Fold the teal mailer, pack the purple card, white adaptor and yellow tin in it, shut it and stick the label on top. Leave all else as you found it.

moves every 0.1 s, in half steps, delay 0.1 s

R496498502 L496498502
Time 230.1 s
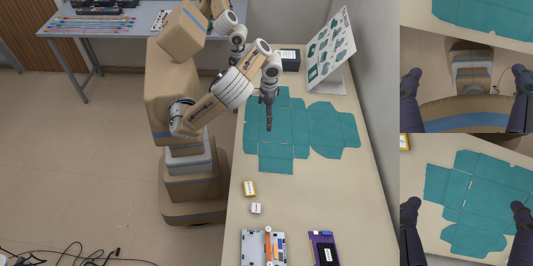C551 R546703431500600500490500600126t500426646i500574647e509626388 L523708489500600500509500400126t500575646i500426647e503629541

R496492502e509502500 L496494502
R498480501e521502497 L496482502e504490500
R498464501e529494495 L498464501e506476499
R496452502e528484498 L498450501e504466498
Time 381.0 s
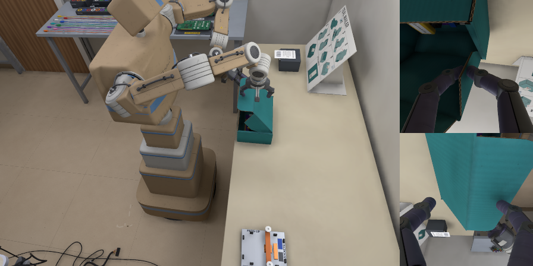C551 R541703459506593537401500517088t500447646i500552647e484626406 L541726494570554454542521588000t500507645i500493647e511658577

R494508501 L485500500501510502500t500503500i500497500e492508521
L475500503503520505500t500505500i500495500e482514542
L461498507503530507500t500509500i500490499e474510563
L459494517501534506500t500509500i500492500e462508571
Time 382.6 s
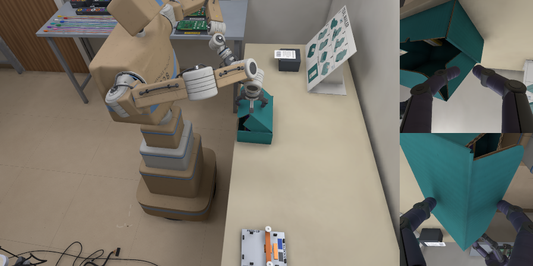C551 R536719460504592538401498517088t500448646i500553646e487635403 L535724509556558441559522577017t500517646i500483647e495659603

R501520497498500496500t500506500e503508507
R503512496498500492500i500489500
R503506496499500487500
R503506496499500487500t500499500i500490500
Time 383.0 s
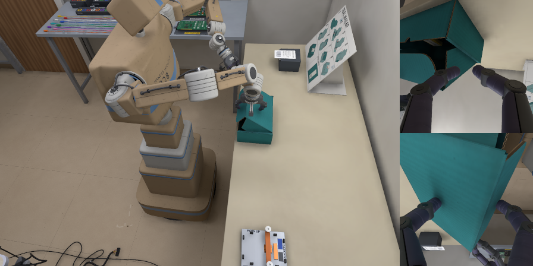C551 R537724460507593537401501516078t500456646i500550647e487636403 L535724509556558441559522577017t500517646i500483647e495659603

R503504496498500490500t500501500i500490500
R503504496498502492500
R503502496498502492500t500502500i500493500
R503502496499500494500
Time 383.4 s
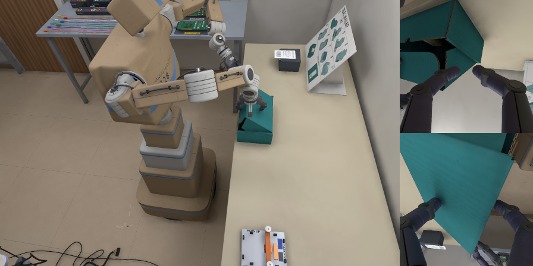C551 R537725460512592536402507517074t500456646i500546646e487636402 L535724509555558441559522577017t500517646i500483647e495659603

hold
hold
hold
hold
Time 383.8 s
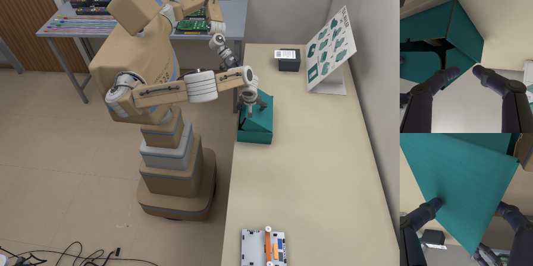C551 R538725460514592536402509517072t500457646i500546646e487636402 L535724509556558441559522577017t500517646i500483647e495659603

hold
L500496496
L502496495
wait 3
R495506498498500490500 L509500520506506493500t500502500i500498500
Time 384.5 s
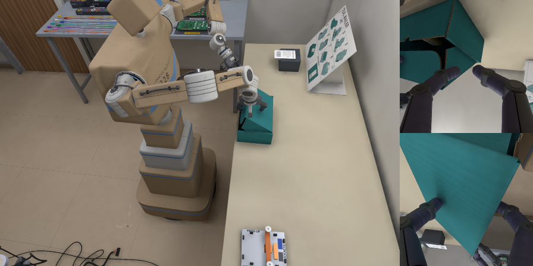C551 R538725460514592536402509517072t500457646i500546646e487636402 L536724508556558441559522577017t500517646i500483647e495659603

R488514499499500483500 L521504541512512483500
R483520501498500481500t500506500i500489500 L534508564519518474500
R481522502500502485500t500505500i500492500 L543510577524522467500
R481516502500504500500t500502500i500498500 L550510587527524463500
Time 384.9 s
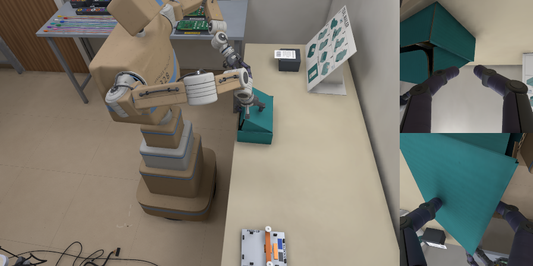C551 R536728460522591535403517516072t500457646i500545646e487636399 L540725515557557441567510574021t500519646i500482647e490660608

R481512502501504517500t500500499i500503500 L553512594530526460500
R485510500503500530500t500499500i500504500 L554510596529526458500
R486514498504496533500t500501500i500503500 L555510598531526457500
R489514496505494529500 L551510595531524457500
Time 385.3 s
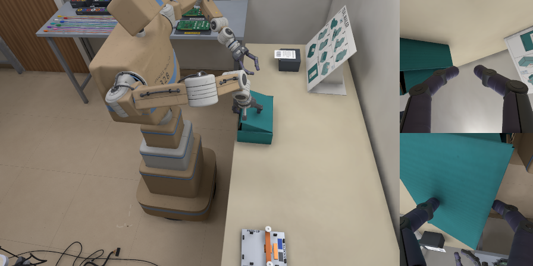C551 R534731461513592536402507518078t500452645i500546647e488640401 L553728537562551441577473557021t500519646i500481647e478662616

R492514497504496522500 L549510592529524458500
R495514498503498516500t500504501 L549510594531524457500
R495510498503498512500t500505501 L549510596532522456500
R495496498t500506501 L548510593533520458500
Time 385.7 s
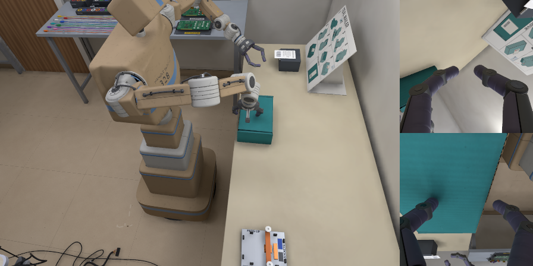C551 R533734461501592538401494516079t500452646i500547646e489643403 L564731557566545440572440535021t500519646i500481647e477664617

R493482499t500506500 L547508591533520458500
R496470500 L545508587534518460500
R498464496t500504500i500494500 L544506585532518461500
R508472485502508499500t500512500i500488500 L538504571529514467500
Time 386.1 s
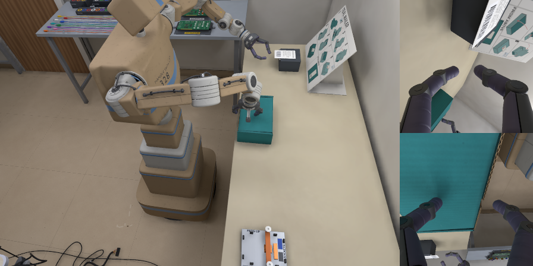C551 R532731461499592539401492515073t500457646i500547646e489642403 L573733573569540440557419512021t500519646i500481647e480667615

R523482469505518496500i500488500 L527502554524510476500
R535486453506526493500t500512500i500488500 L514498529514504487500
R542484443508532489500t500512500i500488500 L502496510
R545484441508536489500t500512500i500488500 L498496501501498497500
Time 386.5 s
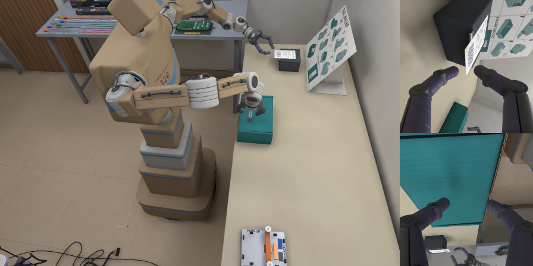C551 R538727454507591541404495528047t500471646i500534647e487640395 L579734585571537440542410493021t500519646i500481647e484674610

R545484441510536489500t500512500i500488500 L497496499
R541486450508530489500t500512500i500488500e488504466
R531488461507524490500t500505500i500488500
R516492477t500505500i500489500
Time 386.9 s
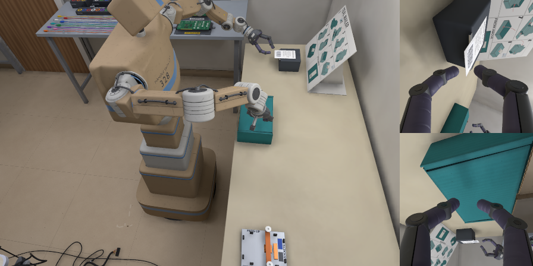C551 R547724444522588543412499547021t500484646i500522647e484641388 L579735585571537441541409493021t500519646i500481647e484674610

Rt500505498i500494498
Rt500502500i500496500
Rt500505498i500493497
Rt500499501i500499501
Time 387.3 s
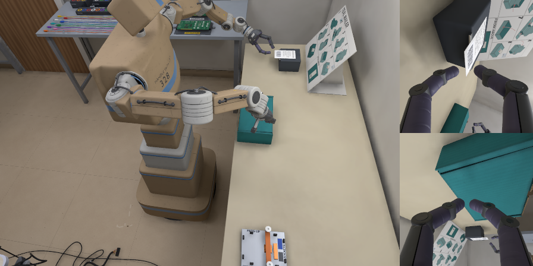C551 R549723442526587543415500552006t500490645i500512646e484641386 L579735585572537441541409493021t500519646i500481647e484674610

Rt500504499i500495498
Rt500498501i500502501 L496494497
L496494495
Rt500497501
L496494497
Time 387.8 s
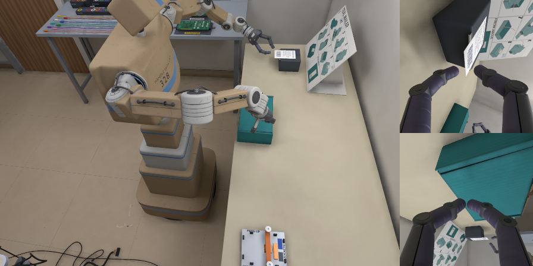C551 R549724442526587543414500552002t500490646i500509646e484641386 L579734585572537441541409493021t500519646i500481647e484674610

Ri500501501
hold
L499496494
L506498489
L513502481
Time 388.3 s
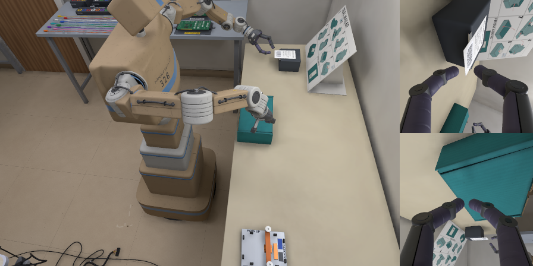C551 R549723442526587543414500552006t500489646i500511647e484641386 L580734584572537441541409493021t500519646i500481647e484674610

L517504474
L519504474500500500500
L518504476
L514504482
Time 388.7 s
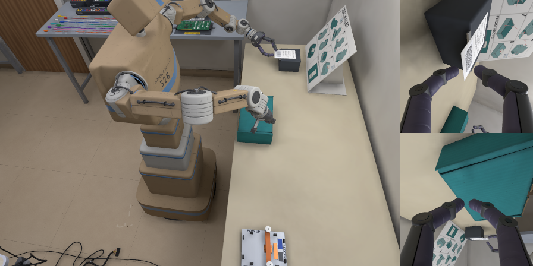C551 R549724442526587543414500552006t500489646i500511647e484641386 L584736580571537440542409493021t500519646i500481647e488677606

L511504486
L507500490
hold
hold
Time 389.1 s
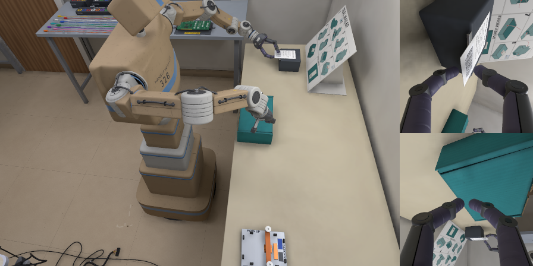C551 R549724442526587543414500552006t500489646i500511647e484641386 L586737578571537440542409493021t500519646i500481647e489678604

Lt500495500i500505500
hold
Lt500495500i500505500
Lt500495500i500505500
Lt500495500i500505500
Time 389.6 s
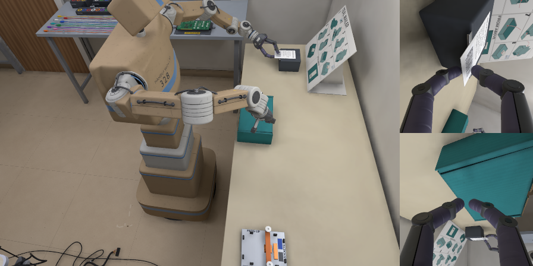C551 R549723442526587543414500552006t500489646i500511647e484641386 L586737578571537441542409493011t500514646i500486647e489678604

Lt500495500i500505500
Lt500495500i500506500
Lt500495500i500506500
Lt500499499i500502499
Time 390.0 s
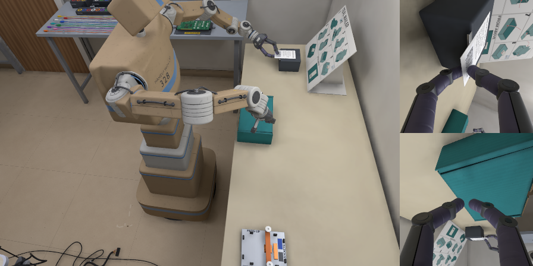C551 R549724442526587543414500552006t500489646i500511647e484641386 L586737578571537441542409493001t500509646i500491647e489678604

L497488499t500495497i500508496
L499480498t500490495i500515492
L497472499t500487493i500518490
L497464499t500488494i500516491
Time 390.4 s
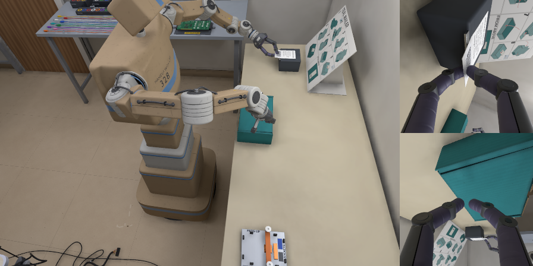C551 R549724442526587543414500552006t500489646i500511647e484641386 L586735578571537441542409493000t500507645i500494646e489676605

L495458498t500488494i500517491
L493456499i500516492
L492450497
L491444500
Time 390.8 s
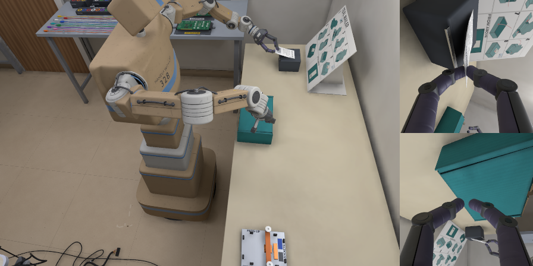C551 R549723442526587543414500552006t500489646i500511647e484641386 L586729578572537441542409493000t500506645i500494645e487671608

L488444499
L488448499501502502500
L490454498
L491464500
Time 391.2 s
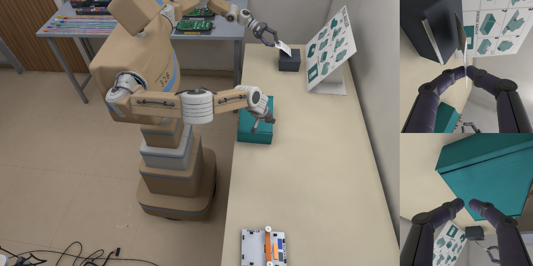C551 R549724442526587543414500552006t500489646i500511647e484641386 L584718578571538441542409493000t500506645i500494645e483662613

L493480499
hold
hold
hold
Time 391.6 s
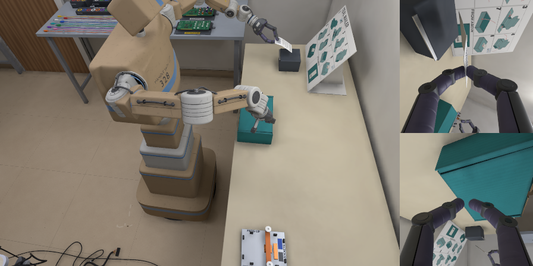C551 R549724442526587543414500552006t500489646i500511647e484641386 L584715578571538440542410493000t500506645i500494645e481661614

R497496488500502500500 L489496476
R496494478 L481498449e491508504
R495494471 L471498423500502500500
R494496474 L463500407
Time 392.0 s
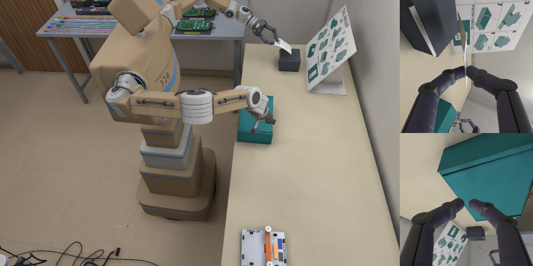C551 R549723440526587542415500553006t500489646i500511647e483641385 L582715574571538440542410493000t500506645i500494645e480661615

R495498485 L460502395500504500500
R497498493 L457502385
L456502382
L455502380499502498500e534504478
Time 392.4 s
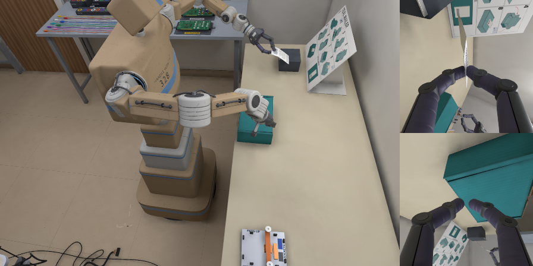C551 R549723436526587543415500553006t500489646i500511647e482641383 L575716553570538439542410492000t500506645i500494645e480661615

L451500377499504498500
L452496379
L453496381
L453494381e558512449
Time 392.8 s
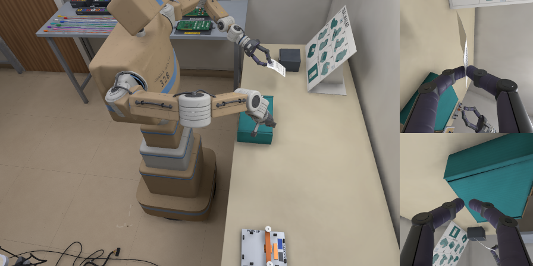C551 R549723436526587542415500553006t500489646i500511647e482641383 L566717529569537438541409492000t500506645i500494645e486663611

L451492382e561512441
L450492380e564514428
L450490380
L449492382501498502500
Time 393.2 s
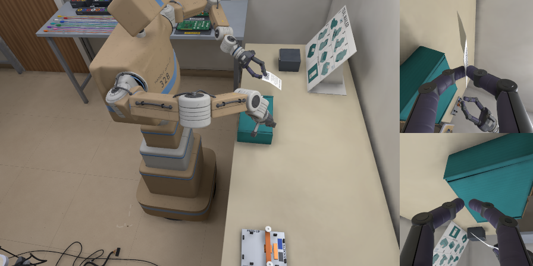C551 R549723436526587542415500553006t500489646i500511647e482641383 L556716504569537438541409492000t500506645i500494645e497665599

L448492385
L449492387502498504500e550510390
L451496390502498504500e543508385
L456496401502496504500
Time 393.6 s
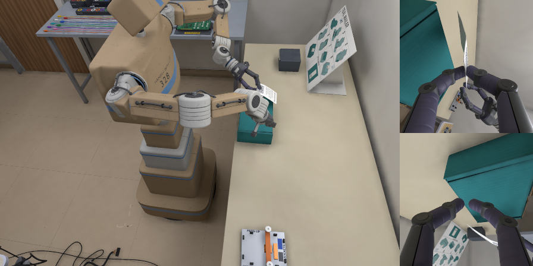C551 R549723436526587542415500553006t500489646i500511647e482641383 L545715478569539439543410492000t500506645i500494645e511669574

L460500419500496504500
L470500441500498504500
L483500468
hold
